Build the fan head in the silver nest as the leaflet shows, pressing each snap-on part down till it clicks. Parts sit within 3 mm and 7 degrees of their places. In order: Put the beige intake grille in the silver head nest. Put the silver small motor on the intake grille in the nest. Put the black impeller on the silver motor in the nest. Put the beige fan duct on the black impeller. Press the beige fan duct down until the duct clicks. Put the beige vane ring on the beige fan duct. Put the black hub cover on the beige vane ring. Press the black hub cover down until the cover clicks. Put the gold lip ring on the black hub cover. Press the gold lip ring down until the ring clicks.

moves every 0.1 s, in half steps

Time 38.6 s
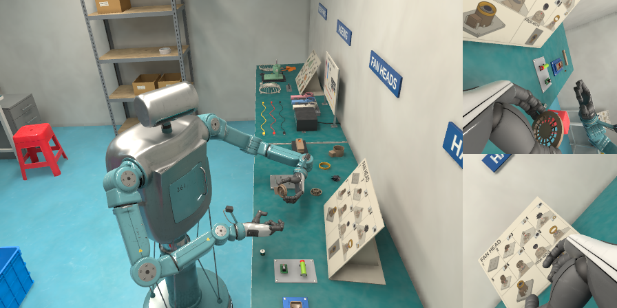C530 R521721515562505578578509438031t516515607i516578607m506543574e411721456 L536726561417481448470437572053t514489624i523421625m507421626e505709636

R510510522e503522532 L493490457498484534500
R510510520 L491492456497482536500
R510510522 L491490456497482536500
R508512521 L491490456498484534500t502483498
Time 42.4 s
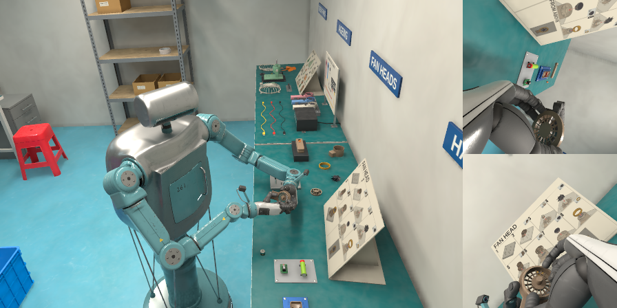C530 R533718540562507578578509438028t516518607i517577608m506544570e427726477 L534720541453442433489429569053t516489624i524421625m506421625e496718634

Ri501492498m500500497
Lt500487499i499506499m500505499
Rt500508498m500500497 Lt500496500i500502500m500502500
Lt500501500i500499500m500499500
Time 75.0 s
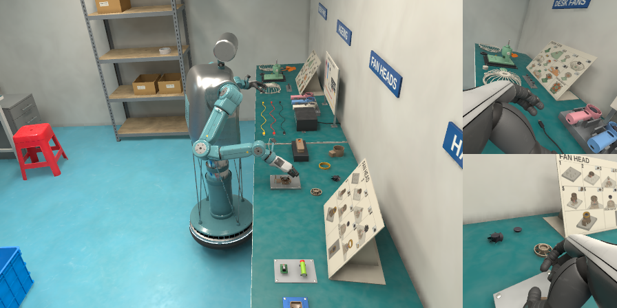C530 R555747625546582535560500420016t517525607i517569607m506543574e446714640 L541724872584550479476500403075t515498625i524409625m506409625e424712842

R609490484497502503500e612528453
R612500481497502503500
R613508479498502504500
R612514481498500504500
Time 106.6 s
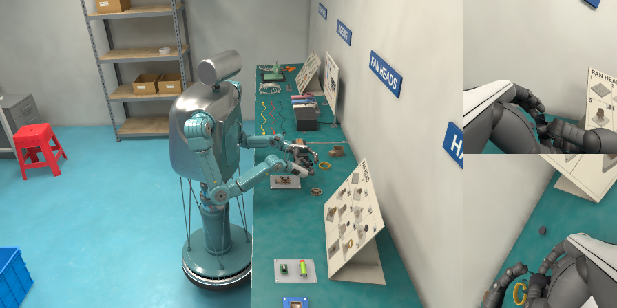C530 R574732622555511583560563451012t518528607i518565608m507545563e466734575 L573731624517537409403520490060t515491624i524416625m507415626e487737710

R494502475496498498500e495492463 L495488535t500507500i500492500m500493500
R489504477487494499500e495492463 L495488555i500493500
R483504485478490499500e497492468 L498492572
R476508491470488497500e497492468 L502498587
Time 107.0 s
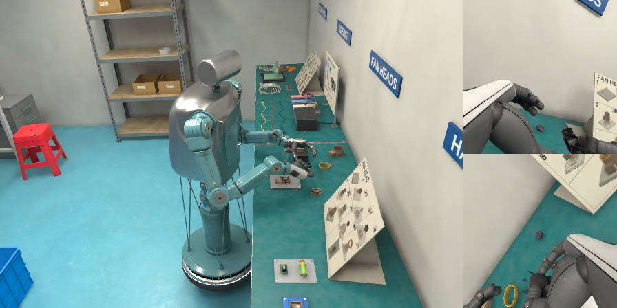C530 R571733618551520583564556447012t518528607i518565608m507545563e465732568 L573729637517537409403520490073t515497624i524409626m507409626e486735721

R471510496468486498500e495490469 L503504589
R469512497466484498500 L504506572
R469510497464484497500 L503504550
R469512495463486498500 L502502525
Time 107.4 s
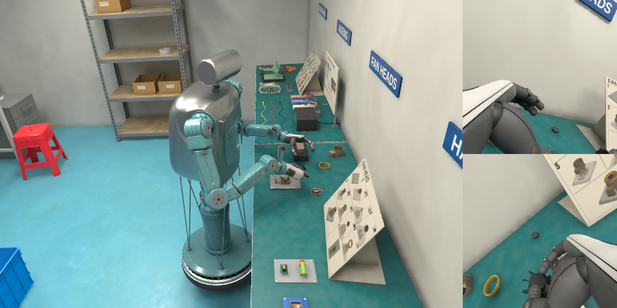C530 R564737617543541581571540442012t518528607i518565608m507545563e464730562 L573730650517537409403520490074t515497624i524409625m507409626e486730737

R469512497465486499500
R469512497466484498500
R469512497466484498500
R468512498466484498500
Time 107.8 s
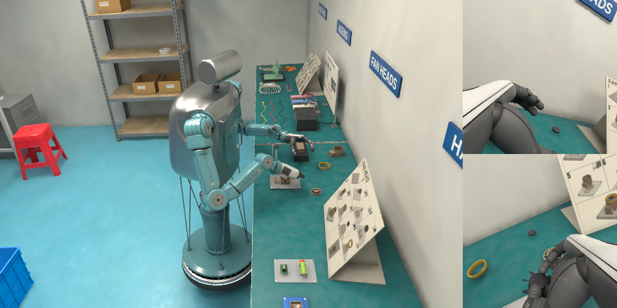C530 R558740616537557573577526441012t518528607i518565608m507545563e463729557 L573730650517537409403520490074t515497624i524409625m507409626e486729738

R468512498463484498500
R468512498463484498500e503488479
R468512498466484498500e502490481
R470512499468486498500e500492487
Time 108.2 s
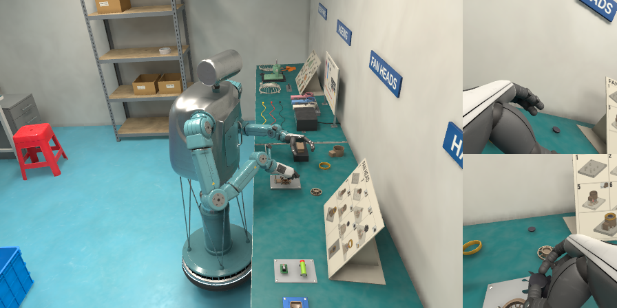C530 R551743615530574560583510446012t518528607i518565608m507545563e463727553 L573730650517537409403520490074t515497624i524409625m507409626e486729738

R474512499470488499500e502496492
R480508500477490498500
R487506500485492500500
hold
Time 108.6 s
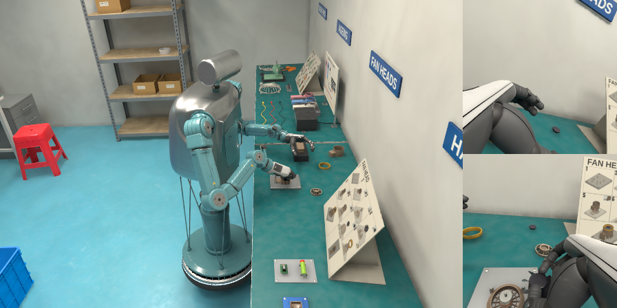C530 R546745614527584548588500452012t518528607i518565608m507545563e463726552 L573730650517537409403520490074t515497624i524409625m507409626e486729738

R498502499
hold
hold
R501500516
R504500535501500498500
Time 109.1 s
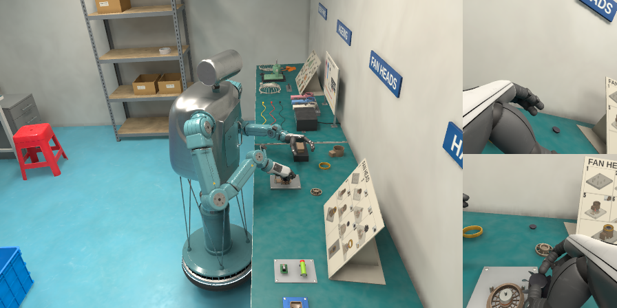C530 R546745614527584548588500452012t518528607i518565608m507545563e463726553 L573730650517537409403520490074t515497624i524409625m507409626e486729738

R506502549
R504506553503500499500
R504514539
R501520522
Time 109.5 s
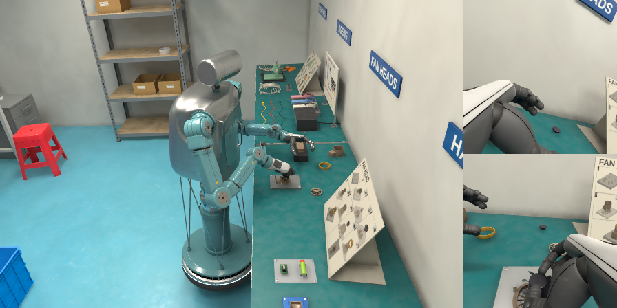C530 R547747625527583549588500452012t518528607i518565608m507545563e466730561 L573730651517537409403520490074t515497624i524409625m507409626e486729738

R500514509
hold
hold
hold
R501506498e503498495
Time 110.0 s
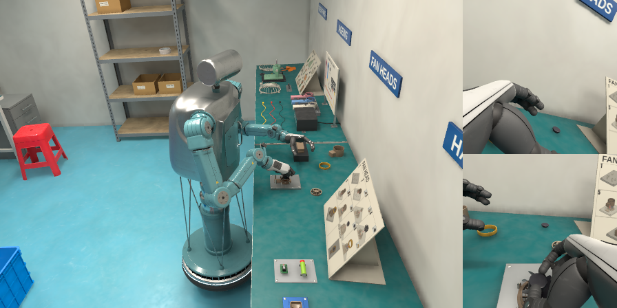C530 R547749626527583549588500452012t518528607i518565608m507545563e465730562 L573730650517537409403520490074t515497624i524409625m507409626e486729738

R503510499e503498495
R503512499
R503512499
R500514500
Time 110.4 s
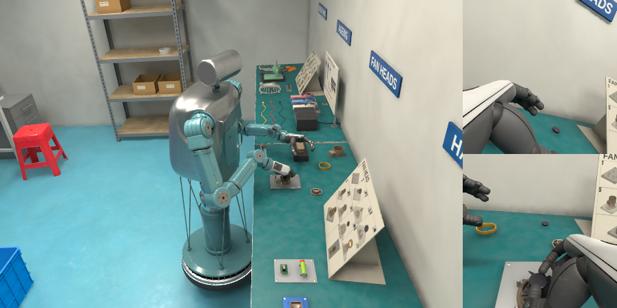C530 R548751626527583549588500452012t518528607i518564608m507545563e465730562 L573730650517537409403520490074t515497624i524409625m507409626e486729738

R500514500
R501512498
hold
hold
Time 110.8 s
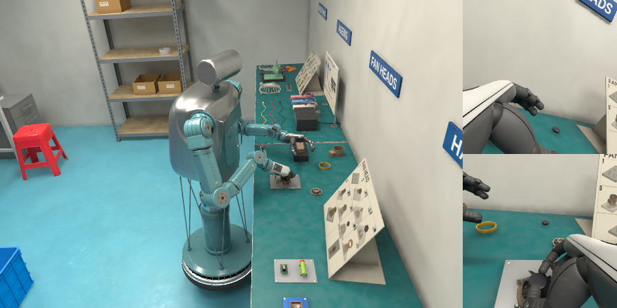C530 R548752626528583549588499452012t518527607i518564608m507545563e464730562 L573730651517537409403520490074t515497624i524409625m507409626e486729738

R501512498
R501520498
R499526497
R499530497
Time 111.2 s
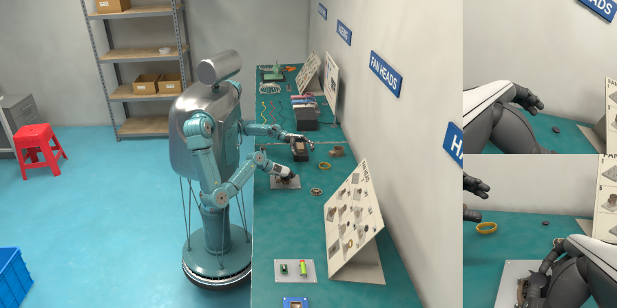C530 R548753626528582549588499452012t519527607i518564607m507545563e464730561 L573730651517537409403521490074t515497624i524409625m507409626e486729738

R499530497
Rt498505498i500494499
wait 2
R499514497
R498502499t499503499i500496500
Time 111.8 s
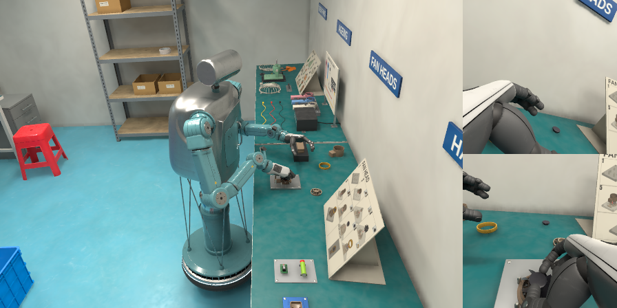C530 R548753626528582549588499452012t519527606i518564607m507545563e464730561 L573730651517537409403520490074t515497624i524409625m507409626e486729738

Rt500501500i500498500
R500502500t500499499i500500499
Rt500498499i500502499
R500502500t500497500i500503500
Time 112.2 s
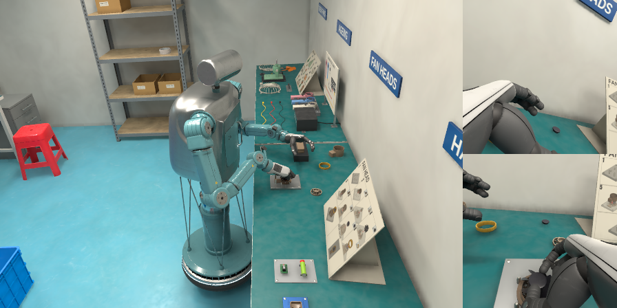C530 R548753626527583549588499452013t519526606i518564606m507545563e464731562 L573730650517537409403520490074t515497624i524409625m507409626e486729738

Rt500497500
Rt500499500
Ri500502500
hold
hold
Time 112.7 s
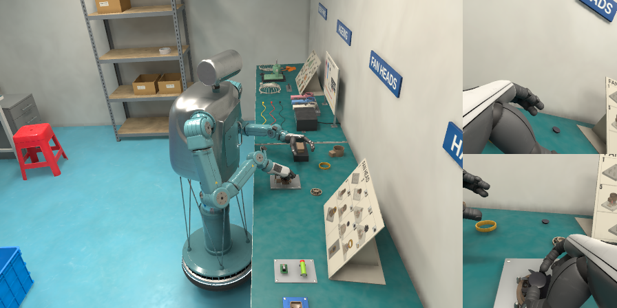C530 R547753626527583549588500452017t519524606i518568606m507545563e464731562 L573730650517537409403520490074t515497624i524409625m507409626e486729738

R500486500 L510500511502498501500
R498470499e511494494 L524498524503496503500
R499454488501502498500t499500500i499500501m500499504e512492488 L541496541504496506500
R498448471503506497500i499501501m500498507e505490480 L554498556506494507500
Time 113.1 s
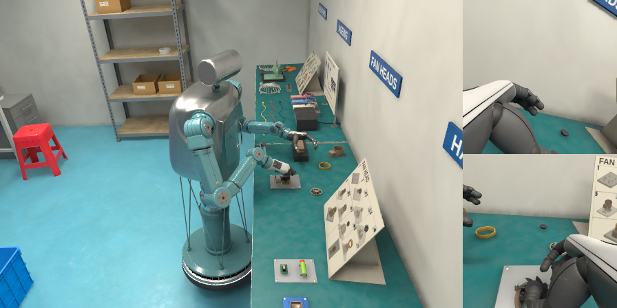C530 R547746624529582549587499451017t519524606i518568607m507544565e465730561 L579730657518539410402518488074t515497624i524409625m507409626e490727741

R506456439506514496500t498500500m500498507e491488467 L566500568507490508500
R517474411509522495500m500500506e476484456 L568502571509490509500
R523486394510524493500m500501505e467478447 L570506572509490509500
R522490389508522493500e464472444 L571510575507490510500
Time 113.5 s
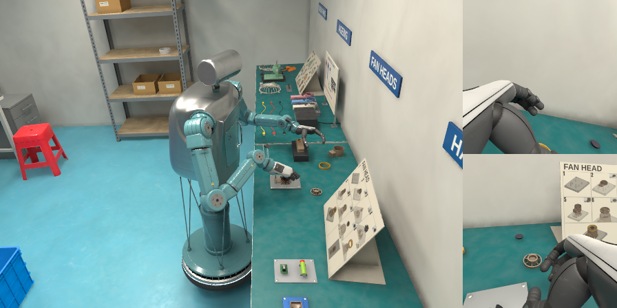C530 R551740605539578549579499438017t517524606i517569607m507543573e461726552 L594731672522546414402512482074t515497624i524409625m507409626e499721749

R514492388507520494500 L571516575507490510500
R506494386507520494500 L570518572507490508500
R497494386506520492500 L568524571509490509500
R491494386507522490500e440462453 L568526571508490510500
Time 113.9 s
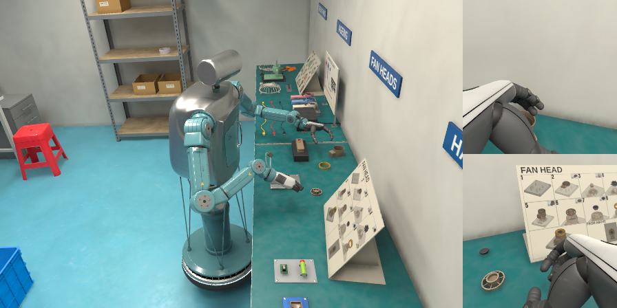C530 R552738581550573546569499428017t517524606i517569607m507544574e451719541 L609735687524552418403507476074t515497624i524409625m507409626e509712756

R484492387507524490500e439456456 L567530570507490510500
R479488389506524492500e439452461 L568532569507490510500
R472484393506522492500e438448463 L563534564507490508500
R468482393506522492500e436444466 L555532558506492507500
